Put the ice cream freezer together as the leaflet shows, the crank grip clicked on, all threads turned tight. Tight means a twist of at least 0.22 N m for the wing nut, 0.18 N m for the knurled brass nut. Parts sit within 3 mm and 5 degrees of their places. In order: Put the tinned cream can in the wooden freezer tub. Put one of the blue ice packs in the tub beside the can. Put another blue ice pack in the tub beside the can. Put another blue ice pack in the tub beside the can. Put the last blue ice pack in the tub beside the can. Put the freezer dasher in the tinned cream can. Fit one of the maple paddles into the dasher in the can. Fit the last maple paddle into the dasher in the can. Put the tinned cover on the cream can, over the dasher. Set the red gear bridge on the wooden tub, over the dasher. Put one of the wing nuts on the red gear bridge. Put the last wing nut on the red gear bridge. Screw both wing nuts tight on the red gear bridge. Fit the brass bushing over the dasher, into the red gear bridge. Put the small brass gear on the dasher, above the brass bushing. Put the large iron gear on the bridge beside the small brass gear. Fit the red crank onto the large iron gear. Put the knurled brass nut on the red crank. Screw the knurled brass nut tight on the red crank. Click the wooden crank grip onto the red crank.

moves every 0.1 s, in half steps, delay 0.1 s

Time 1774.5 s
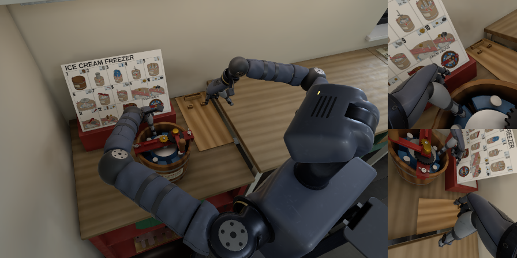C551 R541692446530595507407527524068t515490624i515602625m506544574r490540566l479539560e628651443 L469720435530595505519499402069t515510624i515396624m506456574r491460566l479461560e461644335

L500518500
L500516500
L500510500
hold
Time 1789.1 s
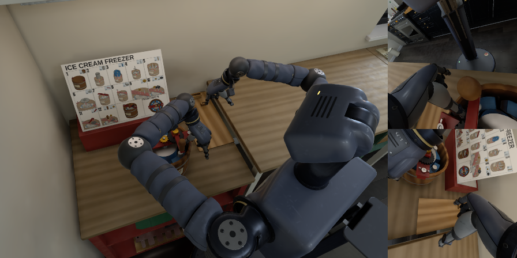C551 R541692446529595507407527524068t515490624i515602625m506544574r490540566l479539560e628652443 L517714397486599497414489551069t515510623i515396624m506456574r491460566l479461560e471645347

L498536501e506514506
L498534501
L500530500
L501524497
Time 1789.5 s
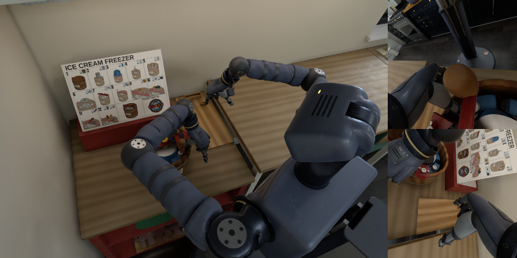C551 R541692446529595507407527524068t515490624i515602625m506544574r490540566l479539560e628652443 L517722398485599497414489551069t515510623i515396624m506456574r491460566l479461560e472649348

L500518500
L500514500
L502512499
hold
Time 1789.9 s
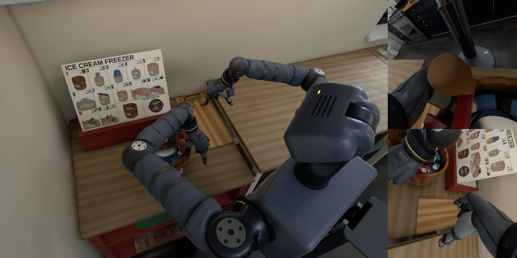C551 R541692446530595507407527524068t515490624i515602625m506544574r490540566l479539560e628652443 L517725398485599497414489550071t515512623i515396624m506456574r491460566l479461560e472652348

Lt500497501
L504502499t499496501
hold
hold
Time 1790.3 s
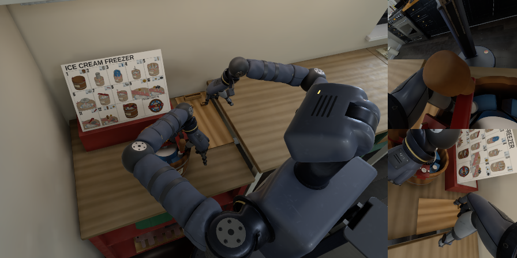C551 R541692446529595507407527524068t515490624i515602625m506544574r490540566l479539560e628652443 L517726398486599497414489550070t516511623i515396624m506456574r491460566l479461560e472652348

L502502499t498497501
L502504499
L502506499t498497501
L502508499
L504508499
L504510499
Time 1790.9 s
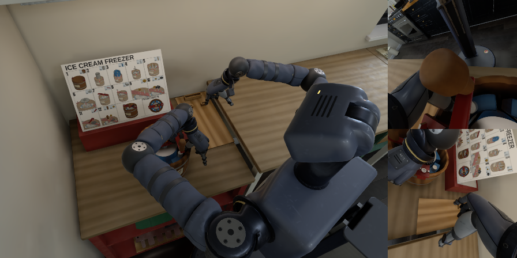C551 R541692446529595507407527524068t515490624i515602625m506544574r490540566l479539560e628652443 L517727398485599498414488550071t516513623i515396624m506456574r491460566l479461560e472653348

Lt498494502
hold
L502508499t498493502
L500508500
Lt498492502
L500508500
L497508499
Lt498492502
hold
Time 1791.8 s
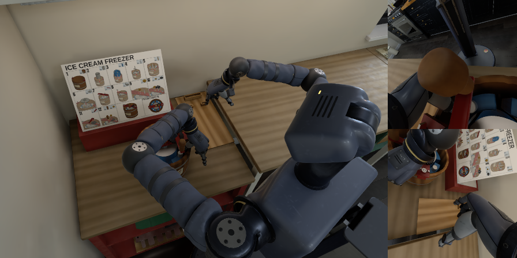C551 R541692446529595507407527524068t515490624i515602625m506544574r490540566l479539560e628652443 L516727398484599498414487550070t515511623i515396624m506456574r491460566l479461560e472653348

Lt498492502
hold
L498508501
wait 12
Lt498493501
hold
L499508498
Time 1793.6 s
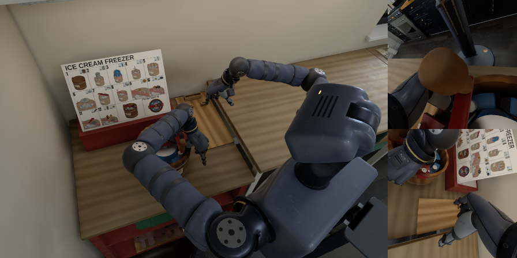C551 R541692445529595507407527524068t515490624i515602625m506544574r490540566l479539560e628652443 L516727398484599498414487550069t515510623i515396624m506456574r491460566l479461560e472653348

hold
Lt498495501
hold
hold
Lt498495501
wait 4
Lt499494501
hold
hold
L497508499
L497508499
L497508499
L497508499
L496508499
hold
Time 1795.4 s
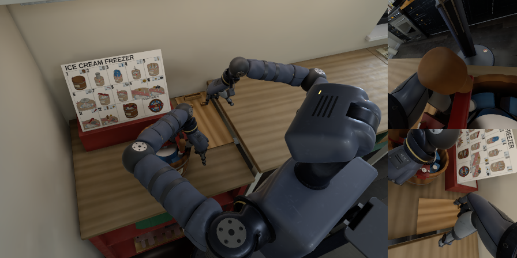C551 R541692446529595507407527524068t515490624i515602625m506544574r490540566l479539560e628652443 L516727398484599498415487550067t515509623i515396624m506456574r491460566l479461560e472653348

hold
Lt500497500
hold
hold
hold
Lt500497501
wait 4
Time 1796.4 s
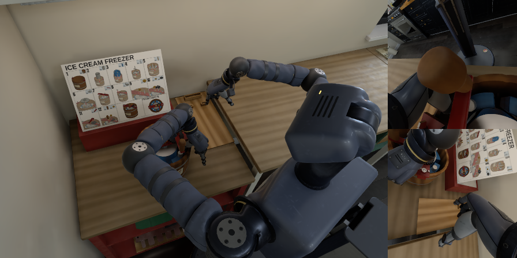C551 R541692446529595507407527524068t515490624i515602625m506544574r490540566l479539560e628652443 L516727398484599498415487550068t515510623i515396624m506456574r491460566l479461560e472653348

Lt501496501
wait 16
Lt501497500
L496510499
L494510500
L493510498t501497501
hold
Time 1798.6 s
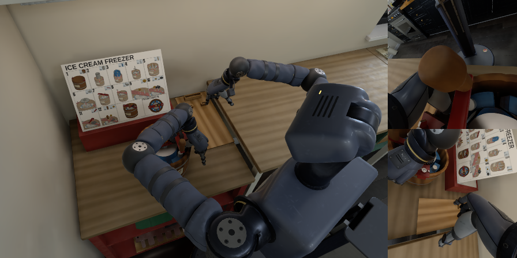C551 R541692445529595507407527524068t515490624i515602625m506544574r490540566l479539560e628652443 L516727398484599499415487551067t515509623i515396624m506456574r491460566l479461560e472653348

hold
Lt502496501
hold
hold
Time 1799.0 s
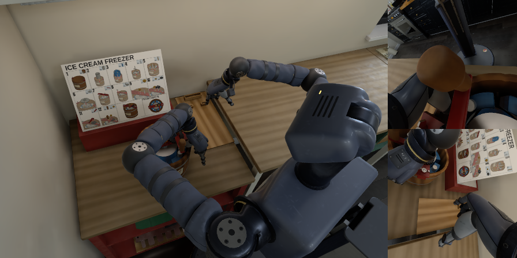C551 R541692445529595507407527524068t515490624i515602625m506544574r490540566l479539560e628652443 L515727398484599499415487551069t515510623i515396624m506456574r491460566l479461560e472653348

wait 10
Lt503498501
hold
hold
hold
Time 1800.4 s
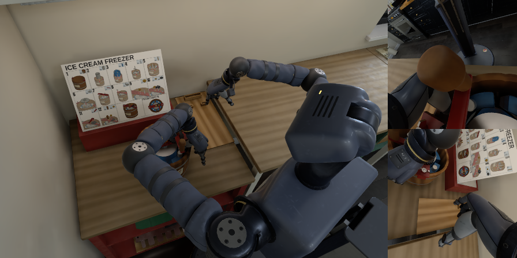C551 R541692446529595507407527524068t515490624i515602625m506544574r490540566l479539560e628652443 L515727398484599499415487551069t515510623i515396624m506456574r491460566l479461560e472653348

Lt502496501
hold
hold
hold
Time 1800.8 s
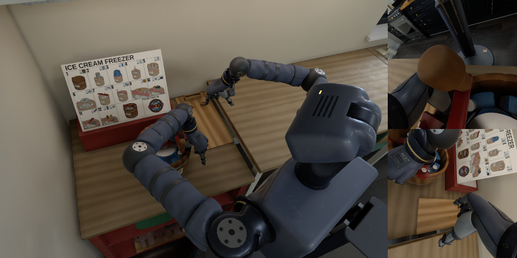C551 R541692446529595507407527524068t515490624i515602625m506544574r490540566l479539560e628652443 L515727398484599499415487551068t515510623i515396624m506456574r491460566l479461560e472653348

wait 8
L495508497
L493506498
L494506500
hold
L496506499
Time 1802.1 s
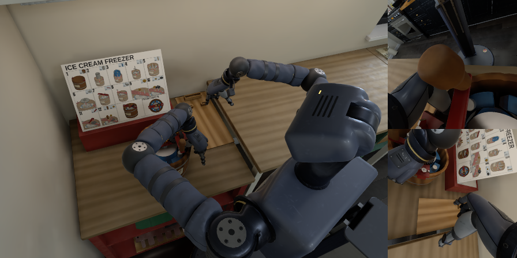C551 R541692446529595507407527524068t515490624i515602625m506544574r490540566l479539560e628652443 L515727398484599498415487551068t515509623i515396624m506456574r491460566l479461560e472653348

hold
hold
hold
hold
hold
hold
L495506497
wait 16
Lt503498500
hold
hold
hold
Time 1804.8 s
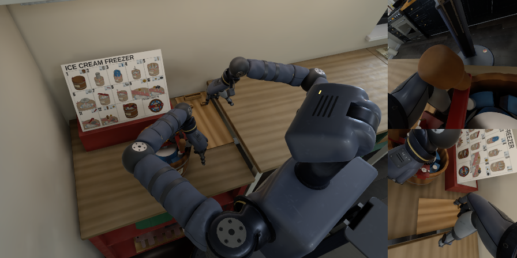C551 R541692446529595507407527524068t515490624i515602625m506544574r490540566l479539560e628652443 L515727398485599498415488551067t515508623i515396624m506456574r491460566l479461560e472653348

hold
hold
L497504499
hold
hold
L497504497
hold
L497502499
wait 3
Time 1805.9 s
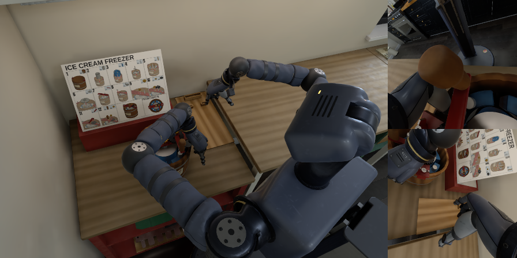C551 R541692446529595507407527524068t515490624i515602625m506544574r490540566l479539560e628652443 L515726398485599498415488551066t516508623i515396624m506456574r491460566l479461560e472653348

hold
hold
Lt500499500
hold
Lt499499500
hold
hold
Lt499499500
Lt498499500
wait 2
Lt498499500
hold
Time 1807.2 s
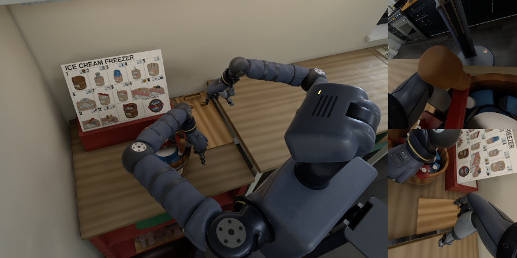C551 R541692446529595507407527524068t515490624i515602625m506544574r490540566l479539560e628652443 L515726398485599498414488550066t516507623i515396624m506456574r491460566l479461560e472653347

Lt497499500
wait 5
Lt497498500
hold
hold
hold
hold
L502498499
L504490499e498488501
Re498498501 L506480500
L510472499t501503501
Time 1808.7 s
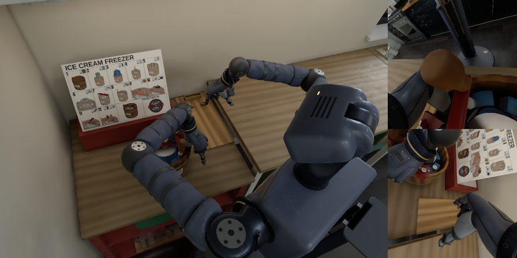C551 R541692446530595507407527524068t515490624i515602625m506544574r490540566l479539560e628652443 L515725398485599498414489550065t513506623i515396624m506456574r491460566l479461560e472652348

L508468497t502504501
L506468498t502504500
L504466499
L502468499
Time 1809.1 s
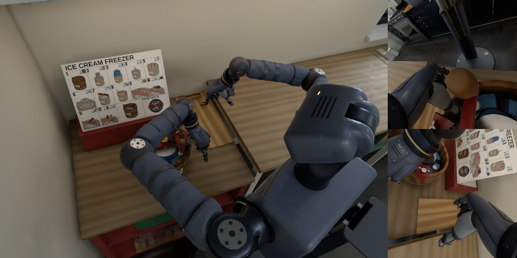C551 R541692446529595507407527524068t515490624i515602625m506544574r490540566l479539560e628652443 L517718398486599497414489551069t515510624i515396624m506456574r491460566l479461560e471648348

L502470499
L504468499
L501468497
L499472498
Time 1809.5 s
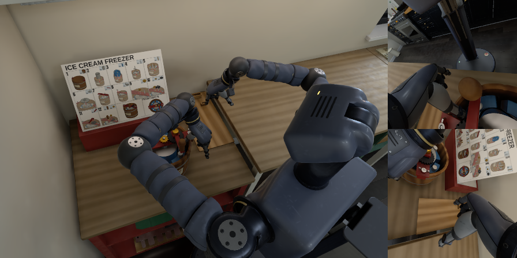C551 R541692446529595507407527524068t515490624i515602625m506544574r490540566l479539560e628652443 L518711397486599497414489551069t515511623i515396624m506456574r491460566l479461560e471645347

L500482500
hold
hold
hold
hold
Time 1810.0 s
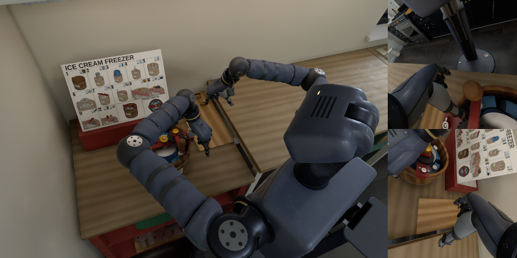C551 R541692446529595507407527524068t515490624i515602625m506544574r490540566l479539560e628652443 L518708397486599497414489551069t515511623i515396624m506456574r491460566l479461560e470643347

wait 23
L500476500e499480498
L500450500e499468498
L500432500e498462494
L499430498e497464492
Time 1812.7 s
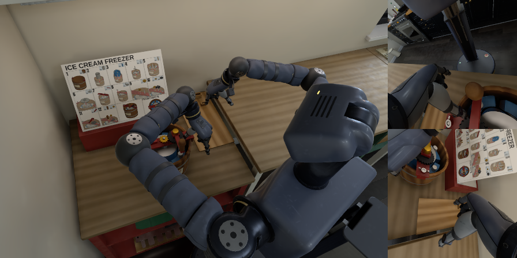C551 R541692446529595507407527524068t515490624i515602625m506544574r490540566l479539560e628651443 L517703397486599497414489551069t515511623i515396624m506456574r491460566l479461560e470639346

L496428495e497464491
L490434491500502500500e493468485
L481452481503512497500e487478481
L474472473506524492500e482490477
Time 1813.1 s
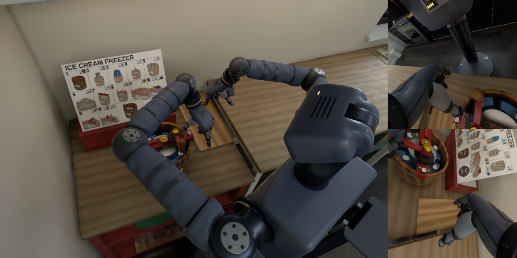C551 R541692446529595507407527524068t515490624i515602625m506544574r490540566l479539560e628652443 L517688396485599498415489551069t515511623i515396624m506456574r491460566l479461560e469632344

L466488463505532490500
L461496458507534489500
L458500457507536489500
L456502458507536489500
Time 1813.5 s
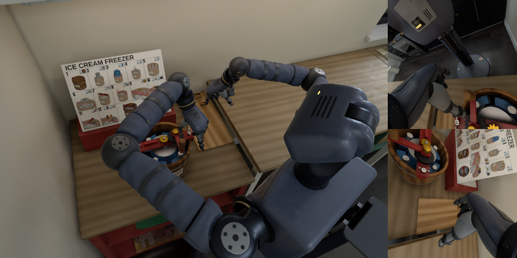C551 R541692446529595507407527524068t515490624i515602625m506544574r490540566l479539560e628652443 L510684390492600505427491567069t515511623i515396624m506456574r491460566l479461560e464632337

L456500458508534491500e475502458
L458500457508534491500
L458500457507534489500
L459502459507534489500
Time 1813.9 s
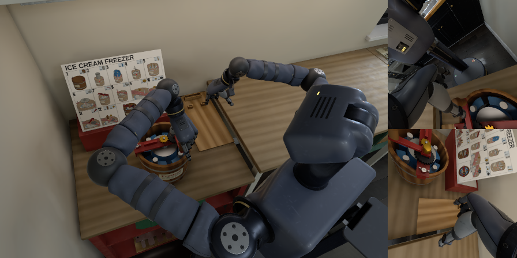C551 R541692446529595507407527524068t515490624i515602625m506544574r490540566l479539560e628652443 L501684381502599512446491584069t515511623i515396624m506456574r491460566l479461560e458633327

L465512465507532489500
L474524473506528485500
L487542487502518480500e492526482
Re500496500 L501558497498510475500
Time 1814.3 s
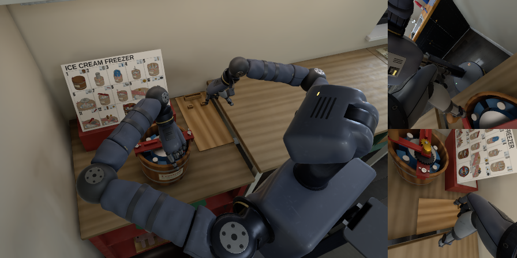C551 R541692446529595507407527524068t515490624i515602625m506544574r490540566l479539560e628652443 L493688373517597515468491594069t515511623i515396624m506456574r491460566l479461560e453639318

L508564504497506473500
L510564505498506475500
L513558506499504484500
L517548507499502490500
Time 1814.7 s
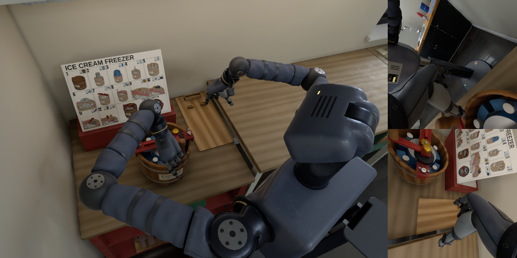C551 R541692446529595507407527524068t515490624i515602625m506544574r490540566l479539560e628651443 L495700373534593512472498596069t515511623i515396624m506456574r491460566l479461560e453646319

L522538508500502494500
L522530509
L513518506
L504506501
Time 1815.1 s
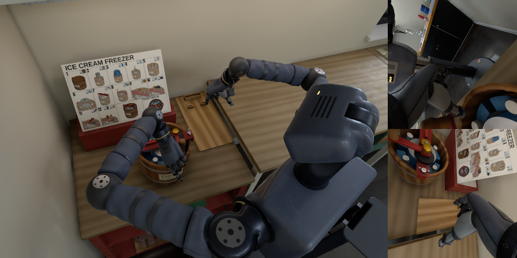C551 R541692446529595507407527524068t515490624i515602625m506544574r490540566l479539560e628651443 L500709375539591511473499596069t515511623i515396624m506456574r491460566l479461560e455652322

hold
hold
hold
hold
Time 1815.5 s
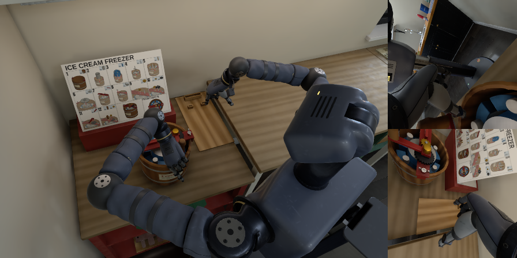C551 R541692446529595507407527524068t515490624i515602625m506544574r490540566l479539560e628651443 L500709375539591512473499596069t515511623i515396624m506456574r491460566l479461560e455653322

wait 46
L503514503
L508530506
L508538504
L503538501
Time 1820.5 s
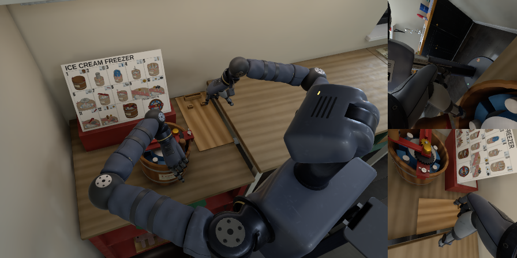C551 R541692446529595507407527524068t515490624i515602625m506544574r490540566l479539560e628651443 L501712376539591512473499596069t515511623i515396624m506456574r491460566l479461560e456654323

L500538500
L500534500e504510505
L500528500
L500520500
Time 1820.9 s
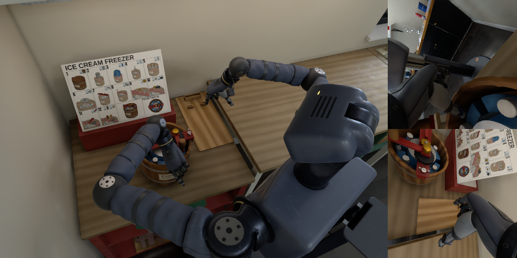C551 R541692446529595507407527524068t515490624i515602625m506544574r490540566l479539560e628651443 L502721376539591511473499596069t515511623i515396624m506456574r491460566l479461560e457658324

L500516500
L500512500
hold
hold
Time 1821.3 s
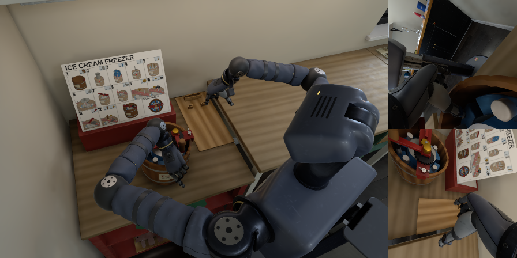C551 R541692446529595507407527524068t515490624i515602625m506544574r490540566l479539560e628651443 L501724376539591512473499596069t515511623i515396624m506456574r491460566l479461560e457660324

hold
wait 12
L500502500
L500504500
L500506500
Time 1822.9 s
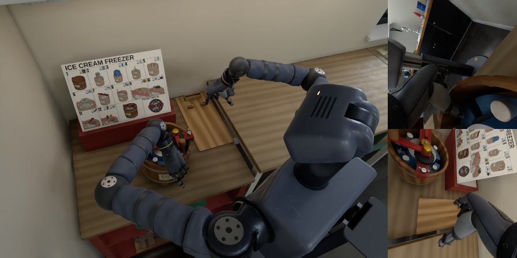C551 R541692446529595507407527524068t515490624i515602625m506544574r490540566l479539560e628651443 L501725376539591512473499596069t515511623i515396624m506456574r491460566l479461560e457660324

L500506500
L500508500
L500508500498500501500
L502508499t502499501
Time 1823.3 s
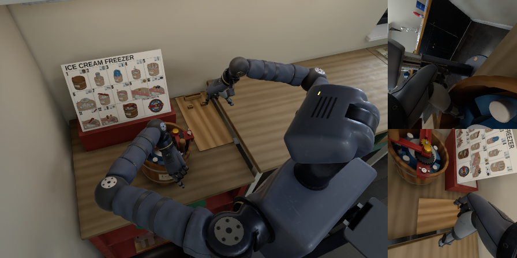C551 R541692445529595507407527524068t515490624i515602625m506544574r490540566l479539560e628651443 L501725376539591513473498596070t513511623i515396624m506456574r491460566l479461560e457660324

hold
L501506502t504498501
L499506503t504497501
L497506503t505497501
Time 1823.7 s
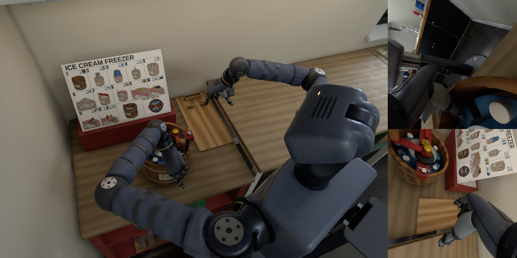C551 R541692445529595507407527524068t515490624i515602625m506544574r490540566l479539560e628651443 L501726376538592513473498596070t513511623i515396624m506456574r491460566l479461560e457660324

L497506505
Lt506498500
L497506505t507499500
Lt507499500
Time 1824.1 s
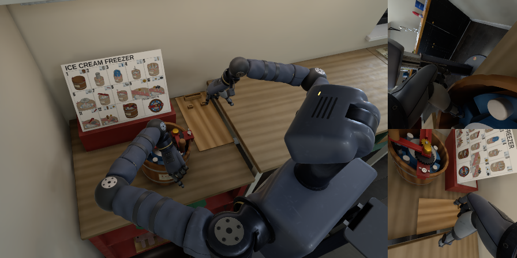C551 R541692445529595507407527524068t515490624i515602625m506544574r490540566l479539560e628651443 L501725377538591513473498596068t512510623i515396624m506456574r491460566l479461560e457660324

L497508503t508499500
Lt509498501
Lt509498501
Lt510498501
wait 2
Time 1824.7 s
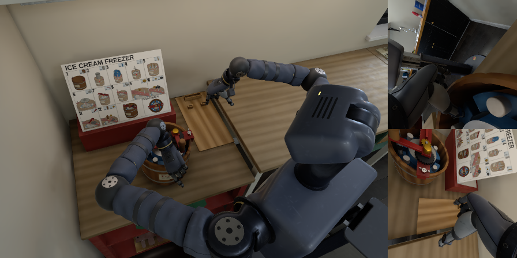C551 R541692445529595507407527524068t515490624i515602625m506544574r490540566l479539560e628651443 L501725377538591513473497596067t513508623i515396624m506456574r491460566l479461560e457660324

L498508501t511499500
hold
hold
Lt511499500
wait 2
Lt510499500
Lt509499500
